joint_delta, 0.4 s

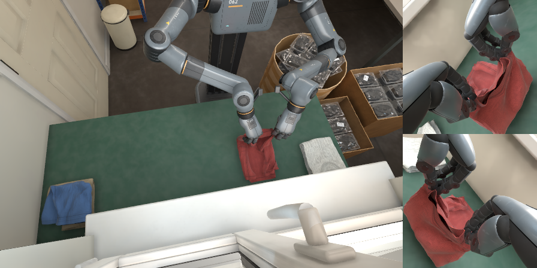R joints 78 54 -86 108 57 -52 59, 602 -40 146, -8 -2 -100, 91 41 -8, 0, tips 17 48 120, 24 54 124, 6 58 124, -13 52 121. L joints 43 42 -44 108 45 -75 34, 601 77 149, -7 1 -100, -90 43 6, 0, tips 16 -44 121, 24 -55 124, 6 -56 125, -13 -49 121. Torso joints 644. Base. Camera 910 -296 974, -37 5 -93, 12 99 1

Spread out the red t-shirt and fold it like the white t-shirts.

R509433492363577531412500t504523487i499484493m500488495r500501500 L550452485363531532448500t505471484i498521490m500512494r500500500 B500500500
